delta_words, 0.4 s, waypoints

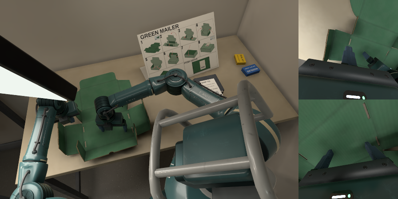R -223 842 426, 0 100 1, 100 0 -4, 100. L -388 733 422, -7 98 20, 93 0 37, 0. Base. Camera 857, -5 82 57, 100 7 0

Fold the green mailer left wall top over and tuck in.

R right 1 down 17 near 3 ccw 1 open 1 L left 34 down 19 away 86 tipaway 9 tipleft 4 B500500500
